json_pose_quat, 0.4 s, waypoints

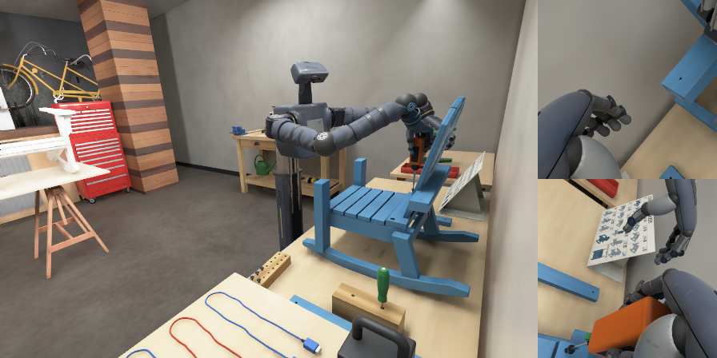R 592 56 411, 6 3 -100, 7 100 3, 37, tips 15 21 124, 21 71 125, 4 74 125, -14 66 121, -27 68 109. L 598 242 398, 0 0 -100, -99 13 0, 73, tips 15 -3 124, 21 -91 126, 4 -91 125, -13 -91 121, -28 -93 108. Base. Camera 1036 -1052 664, -75 59 -30, 63 77 -7
{"right": {"position": [0.592, 0.056, 0.411], "rotation": [0.030, 0.035, 0.999, 0.016], "gripper": 0.037, "thumb": [0.015, 0.021, 0.124], "index": [0.021, 0.071, 0.125], "middle": [0.004, 0.074, 0.125], "ring": [-0.014, 0.066, 0.121], "little": [-0.027, 0.068, 0.109]}, "left": {"position": [0.598, 0.242, 0.398], "rotation": [0.000, -0.659, 0.752, -0.001], "gripper": 0.073, "thumb": [0.015, -0.003, 0.124], "index": [0.021, -0.091, 0.126], "middle": [0.004, -0.091, 0.125], "ring": [-0.013, -0.091, 0.121], "little": [-0.028, -0.093, 0.108]}, "base": [0.000, 0.000, 0.000]}

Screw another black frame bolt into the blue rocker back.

{"right": {"position": [0.592, 0.057, 0.409], "rotation": [0.029, 0.035, 0.999, 0.015], "gripper": 0.022, "thumb": [0.017, 0.052, 0.114], "index": [0.021, 0.055, 0.121], "middle": [0.005, 0.061, 0.121], "ring": [-0.014, 0.065, 0.120]}, "left": {"position": [0.598, 0.243, 0.398], "rotation": [0.002, -0.660, 0.752, -0.002], "thumb": [0.015, -0.002, 0.125], "middle": [0.004, -0.091, 0.126], "ring": [-0.013, -0.092, 0.121]}, "base": [0.000, 0.000, -0.001]}
